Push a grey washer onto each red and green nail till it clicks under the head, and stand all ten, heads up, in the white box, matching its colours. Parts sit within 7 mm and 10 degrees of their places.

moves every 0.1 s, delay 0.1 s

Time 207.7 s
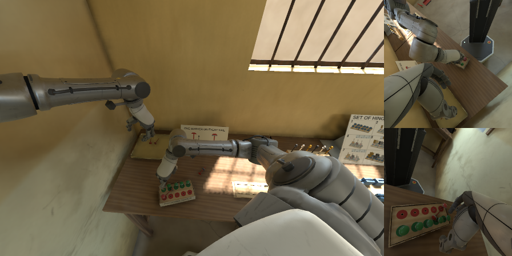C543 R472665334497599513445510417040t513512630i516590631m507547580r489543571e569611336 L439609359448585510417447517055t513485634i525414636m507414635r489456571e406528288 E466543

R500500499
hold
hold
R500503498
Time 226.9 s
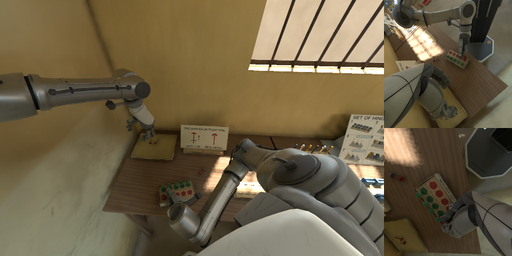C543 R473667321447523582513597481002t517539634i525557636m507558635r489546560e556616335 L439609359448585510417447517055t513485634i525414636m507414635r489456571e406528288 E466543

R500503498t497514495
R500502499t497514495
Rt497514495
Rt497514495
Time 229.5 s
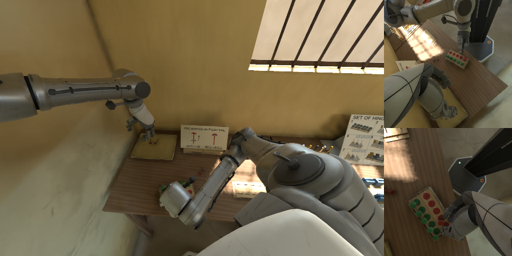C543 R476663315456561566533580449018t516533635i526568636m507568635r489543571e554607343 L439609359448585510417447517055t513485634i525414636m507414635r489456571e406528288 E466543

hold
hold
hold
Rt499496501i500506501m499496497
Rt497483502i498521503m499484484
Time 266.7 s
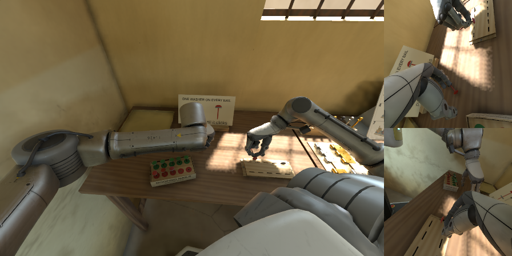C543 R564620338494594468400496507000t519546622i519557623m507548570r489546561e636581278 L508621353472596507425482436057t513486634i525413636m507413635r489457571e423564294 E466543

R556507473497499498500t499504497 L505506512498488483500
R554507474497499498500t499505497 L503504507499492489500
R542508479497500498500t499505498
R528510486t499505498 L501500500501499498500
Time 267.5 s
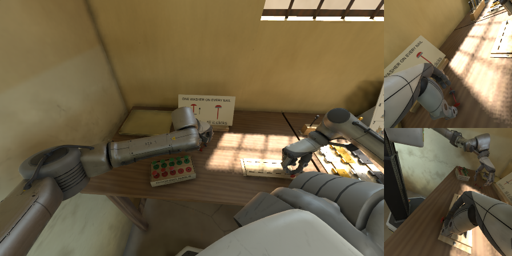C543 R598628322497593462400499507000t519545622i519557623m507548570r489546561e638579258 L512625360500600500439500421057t513486634i525413636m507413635r489457571e421573291 E466543

R500499499t499505498
Rt499505498
Rt499505498
Rt499505497
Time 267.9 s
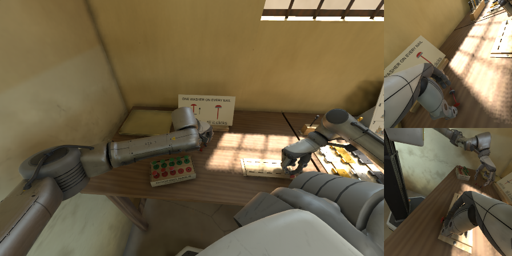C543 R598629322497593462400500506000t519545622i519557623m507548570r489546561e638579258 L512625360500600500439500421057t513486634i525413636m507413635r489457571e421573291 E466543

R499499500t499505497
R499500500t499505497
Rt499505498
Rt499505498
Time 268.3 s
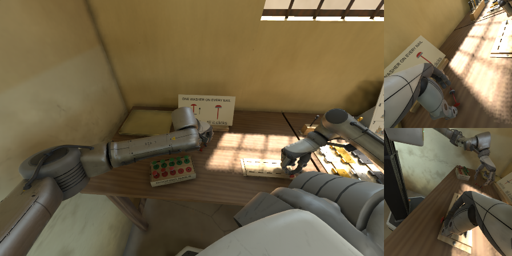C543 R597629323497593462400500506000t519545622i519557623m507548570r489546561e638579258 L512625360500600500439500421057t513486634i525413636m507413635r489457571e421573291 E466543

Rt499505498
Rt499505497
R500500499t499505497 L500501499
R501503500t499505498 L500505498500499500500e502496502
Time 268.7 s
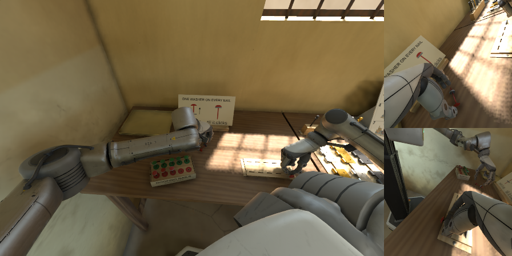C543 R597629323497593462400500506000t519545622i519557623m507548570r489546561e638579258 L512625360500600500439500421057t513486634i525413636m507413635r489457571e421573291 E466543

R501504501t499505498 L499509498e502493503
R501503502t499505498 L499512498e502495502
R500501503t499504497 L499511499500499500500e503499501
R500500505t499504497 L499508499e503498501
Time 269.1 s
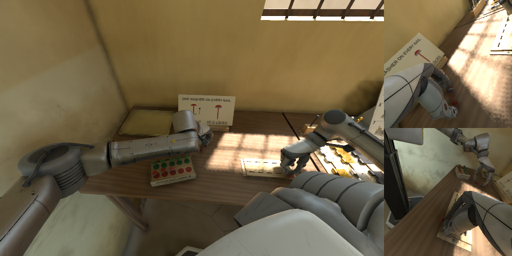C543 R598630324497592462400499507000t519545622i519557623m507548570r489546561e638580259 L512629359500600500440500420057t513486634i525413636m507413635r489457571e421571292 E466543

R500499506t499504498 L500504499e503497501
R500499505t499505498 Le502497501
R500499503500500500500t499505498
R500499502t499505497
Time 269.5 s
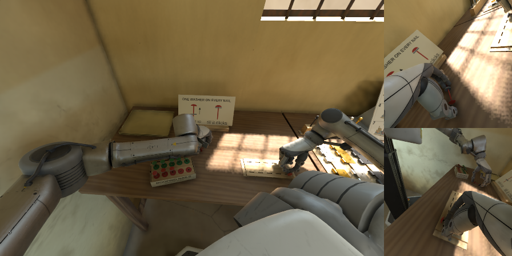C543 R598631326497592462400499506000t519545622i519557623m507548570r489546561e638580262 L512632359500600500441500420057t513486634i525413636m507413635r489457571e422570292 E466543

Rt499505498
Rt499505498 L499499498
Rt499505498
Rt499505498
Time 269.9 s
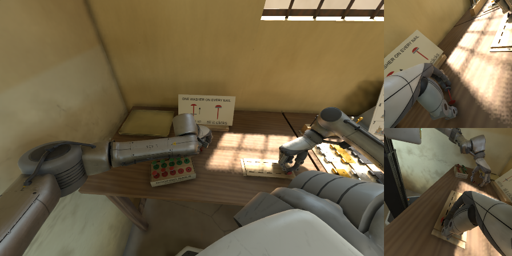C543 R598631327497592462400499506000t519545622i519557623m507548570r489546561e638580263 L512632359500600500441500420057t513486634i525413636m507413635r489457571e422570292 E466543

Rt499504498
Rt499504498 Lt501497500i500501500m500501500
Rt499504497 L500499499501499500500t501493500i500505500m500505500
Rt499504497 L500499500
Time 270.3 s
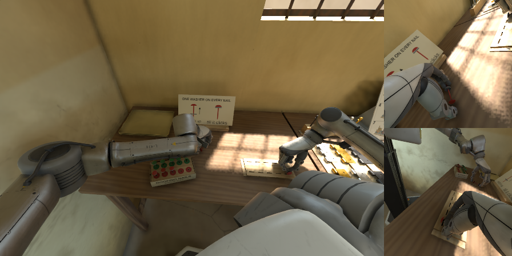C543 R598631327497592462400499506000t519545622i519557623m507548570r489546561e638580263 L512632359500600500441500420056t513485634i525413636m507413635r489457571e422570292 E466543

Rt499504498 L500499500500499500500i500505500m500505500
Rt499505498 Lt501496500i500505500m500505500
Rt499505498 Lt501496500i500505500m500505500
Rt499505498 Lt501496500i500506500m500505500
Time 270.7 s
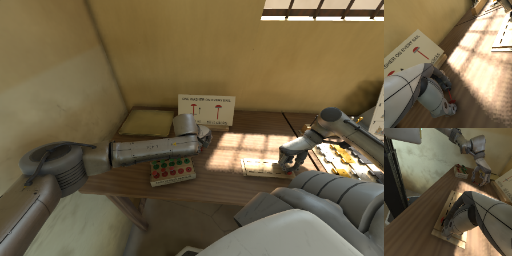C543 R598631327497592462400499506000t519545622i519557623m507548570r489546561e638580263 L512632360500600500442500419044t514479634i525419636m507419635r489457571e422570292 E466543

Rt499505498 Lt501496500i500506500m500505500
R500498500t499505498 Lt501496500i500506500m500505500
R500499502t499504498 Lt501496500i500506500m500505500
R500499505499500500500t499504498 Lt501495500i500506500m500505500
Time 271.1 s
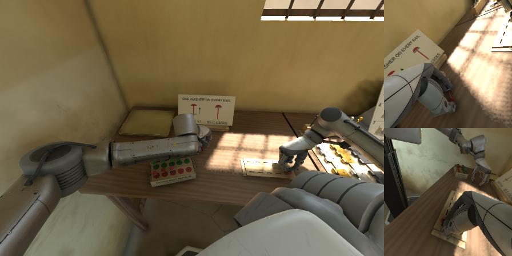C543 R598631327497592462400499506000t519546622i519557623m507548570r489546561e638580263 L512632360500600500442500419032t514474634i525426636m507425635r489457571e422570292 E466543

R500499507499501500500t499504497 Lt501495500i500506500m500505500
R500499507499501500500t499504497 Lt501495500i500506500m500505500
R500499505499501499500t499504498 Lt501495500i500506500m500505500
Rt499505498 Lt500500499i500501500m500505500
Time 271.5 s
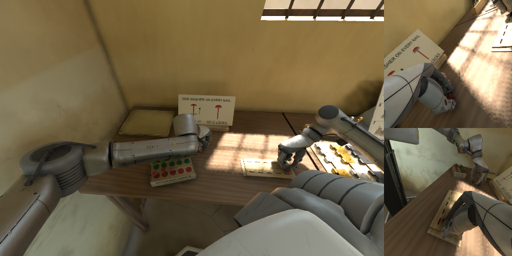C543 R598631330497592461400499507000t519545622i519557623m507548570r489546561e638580266 L512632360500600500442500419022t515470634i525432636m507430635r489457571e422570292 E466543

R499497500t499505498 Lt500501500m500505500
R499495499t499505498 Lm500505500
R500493499501500500500t499505498 Lm500505500
R500491498504500500500t499505498 Lm500505500
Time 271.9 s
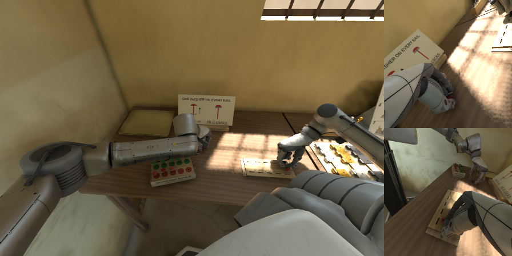C543 R598630331497592460400500508000t519545622i519557623m507548570r489546561e638580267 L512632360500600500442500419016t515468634i525434636m507437635r489457571e422570292 E466543

R500488497507500500500t499504498 Lm500505500
R500486496510502499500t499504498 Lt500496499i500503499m500501499
R500487497511504499500t499504497 Lt501488497i499507498m500504497r500500498
R500490497508509499500t499504497 Lt501487497i499507498m500504497r500500497
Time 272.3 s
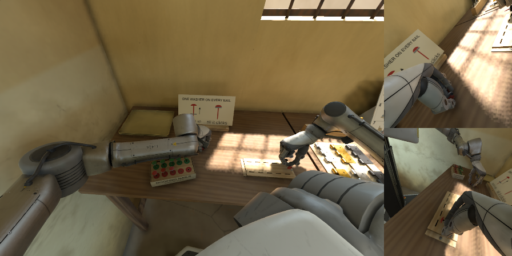C543 R598626331497595469400500509000t519545622i519557623m507548570r489546561e638579262 L512632360500600500442500419014t515468634i525435636m507442636r489457571e422570292 E466543

R500494498504514500500t499504498 Lt501489497r500500497
R500496499502517500500t499505498 Lt500491498i500504499m499505498r500500497
R500496499501519500500t499505498e494512481 Lt500489497i499505499m499506498r500500497
R500496498500519500500t499505498e490521482 Lt500489496i499505498m499507497r500500497
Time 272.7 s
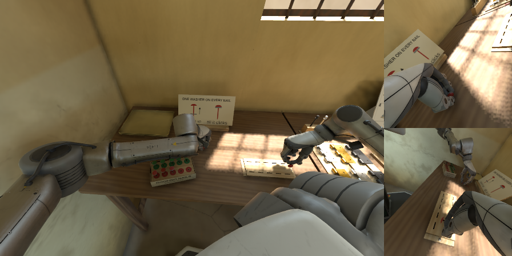C543 R598623331494597477403500524000t519545622i520557623m507548570r489546561e637581253 L512632360500600500442500419005t517462633i525439635m507443634r489457569e422570292 E466543

R500496498500518500500t499505498e490520484 Lt500487495i499506497m500508496r500499497
R500497498500514500500t499505498 Lt501485494i499507497r500499497
R501498498500509500500t499504498 Lt501485495r500499497
R500499499500505500500t499504498 Lt501484495i499507498m499509496r500499497
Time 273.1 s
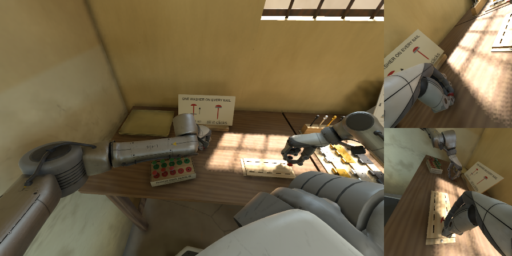C543 R598621331489597479413500549000t519545622i519557623m507548570r489546561e634587246 L512632360500600500442500419003t517461633i525440634m507444634r489456565e422570292 E466543

Rt499504497 Lt500484495
Rt499504497 Lt501484495i499508498m498510496r500499498
Rt499504498 Lt501483494m498510495r500499499
Rt499505498 L500498498t500484494r500498499
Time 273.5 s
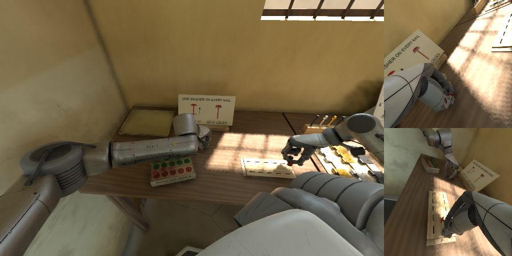C543 R598621331487597480416500554000t519545622i519557623m507548570r489546561e633588245 L512632360500600500442500419002t517461633i525440634m507444635r489455561e422570292 E466543

Rt499505498 L500495498t501484494i498507497m500509495
Rt499505498 L500491499t500485495i498506498m500508496
Rt499505498 L500492499t500486495i499505498
Rt499505498 Lt500487496m499507496
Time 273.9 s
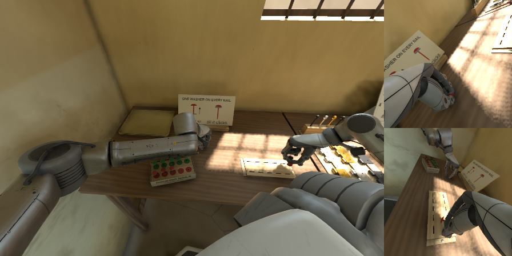C543 R598621331487597480416500554000t519545622i519557623m507548570r489546561e633588245 L512630360500600500442500419002t517461633i525441635m507444635r489453560e422569292 E466543

Rt499505498 Lt500487496
Rt499504498 Lt500488496i499505498
Rt499504497 Lt500488496i499504498m500506497
Rt499504497 L500497499t500488496
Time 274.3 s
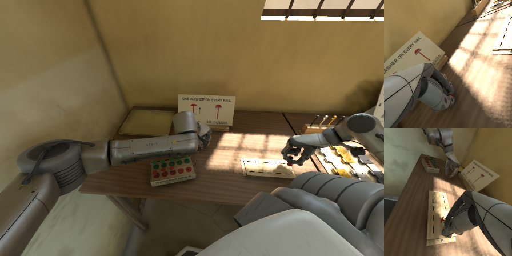C543 R598621331487597480416500554000t519546623i519557623m507548570r489546561e633588245 L512629360500600500442500419003t517462634i526441635m506445634r489453560e422569293 E466543

Rt499504498 L500495499t500488496
Rt499505498 L499492498t499488496i499504499
Rt499505498 L499491498t499488496
Rt499505498 L499493499t499488496
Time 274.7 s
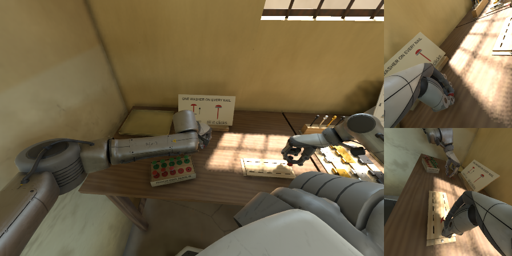C543 R598621331487597480416500554000t519545622i520557623m507548570r489546561e633588245 L512628360500600500442500419003t517462634i525441634m507444635r489453560e421568293 E466543

Rt499505498 L500496499t499488496
Rt499505498 Lt499489496
Rt499504498 Lt499489496
Rt499504497 Lt499489496
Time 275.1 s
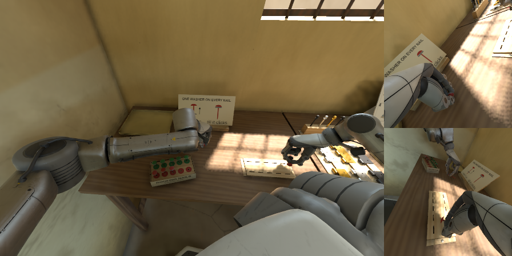C543 R598621331487597480416500554000t519545622i519557623m507548570r489546561e633588245 L512626360500600500442500419003t517462634i525441635m507444635r489453560e421567293 E466543

R495494503t499504497 L498498497501503500500t499488496
R487487509500501500500t499504498 L495496495502508500500t499488497
R475478518t499505498 L490493492503516499500t499488497
R464472525500502500500t499505498 L487489488504524499500t499488496
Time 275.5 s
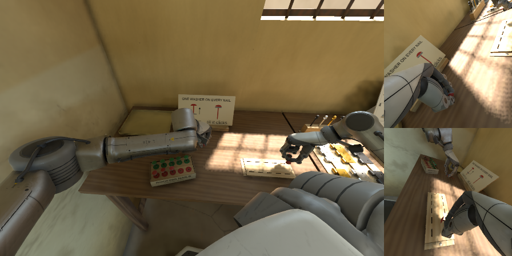C543 R596619333487597480416500554000t519545622i520557623m507548570r489546561e634587247 L511625359500600501438501422003t517462634i525441635m507444635r489453560e419566293 E466543

R456472529t499505498 L484485487506528500500t499488496
R452477529501502500500t499505498 L483482486506530501500t499488496
R449484528501503500500t499505498 L484481486506530501500t499489496
R446491526501503501500t499505498 L485481485506530502500t499489496
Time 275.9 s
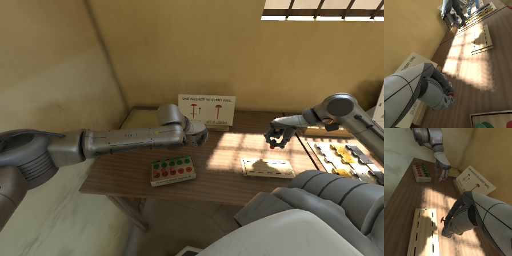C543 R579609345487597480417501556000t519545622i519557623m507548570r489546561e637583265 L505620355501600509413506451003t517462634i525441635m507444635r489453560e409557291 E466543

R444498523501503501500t499504497 L484483485506530503500t499488496
R443505521t499504497 L484485485506530504500t499488496
R443512517501502501500t499504497 L484487485507530504500t499488496
R443517513501503501500t499505498 L484489485507530505500t499488496
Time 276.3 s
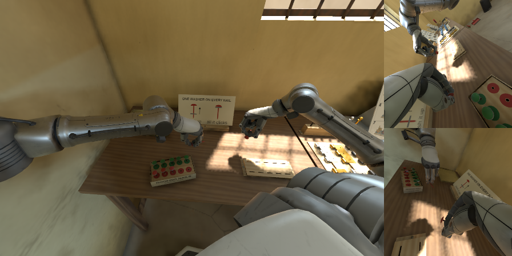C543 R556608356487597480419501559000t519545622i519557623m507548570r489546561e635581285 L499614350503598518400505493003t517462634i525441635m507444635r489453560e403549289 E466543

R444522508501503501500t499505498e481514537 L484492485506529506500t499488496
R445526504502503501500t499505498e476523533 L484494485506529507500t499488496
R446529500502503501500t499505498e473530528 L485496485506529507500t499488496
R447531495t499505498e469536524 L485498485507529508500t499488496
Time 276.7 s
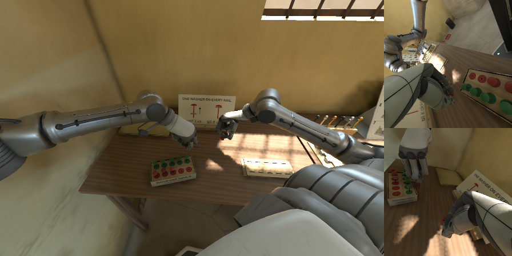C543 R532617360486597480422501562000t519545622i519557623m507548570r489546561e627585301 L492610344505596527407495535003t517462634i525441635m507444635r489453560e401549287 E466543

R456529493501502501500t499505498 L484499485507529509500t499488496
R469525492t499505498 L484499485507528510500t498488496
R483520494t499504498 L485499485507528510500t498489496e503488502
R494513496t499504497 L485500485508527511500t498489496
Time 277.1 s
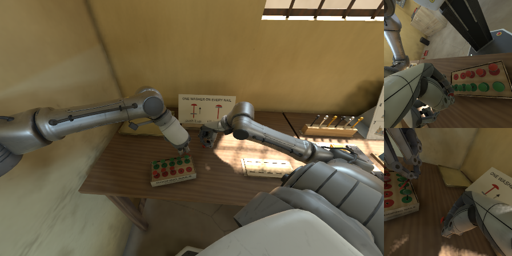C543 R514629359485597481423501564000t519545623i519557623m507548570r489546561e616598309 L486610339507593535430480568003t517462634i525441635m507444635r489453560e400547287 E466543

R499506498t499504497 L487499488506522510500t498488496
Rt499504498 L491499491504515507500t498488496
R499500499t499505498 L495499495502509504500t498488496
Rt499505498 Lt498488496
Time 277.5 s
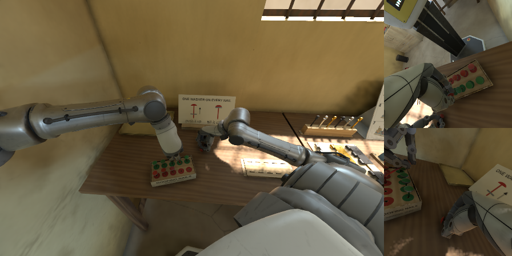C543 R513633358485597482423500564000t519545622i520557623m507548570r489546561e615602308 L481610335508591541458465584003t517462634i525441635m507444635r489453560e400543287 E466543

Rt499505498 Lt498488496
Rt499505498 Lt498489496
Rt499504498 Lt498489496
Rt499502499i500499500 L500498497503500501500t498488496
